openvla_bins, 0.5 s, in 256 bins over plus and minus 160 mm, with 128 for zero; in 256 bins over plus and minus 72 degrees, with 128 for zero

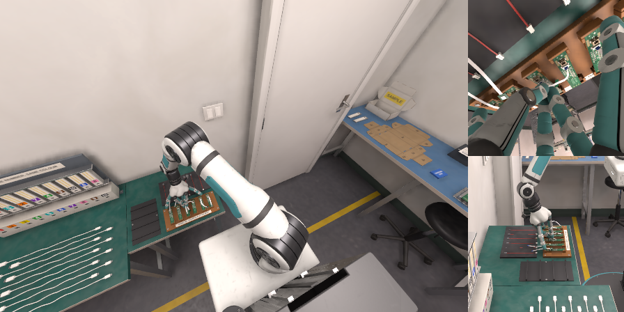R -274 269 918, 18 88 44, 37 36 -86, 0, tips 0 -6 149, 98 -32 141, 6 4 150, -6 4 150, -97 -31 140. Base. Camera 1731, 0 -63 -77

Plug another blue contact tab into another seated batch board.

128 128 128 128 128 128 0 128 128 128 128 128 128 128 128 128 128 128 128 128 128 128 128 128 128
